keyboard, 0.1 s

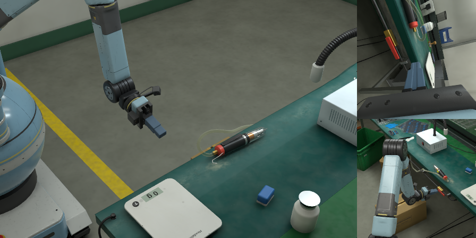R -45 890 1105, 64 26 -73, 5 -96 -29, 0. Camera 1689, 1 60 80, 100 -1 0

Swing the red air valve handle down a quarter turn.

> d7 f17 s4 k3
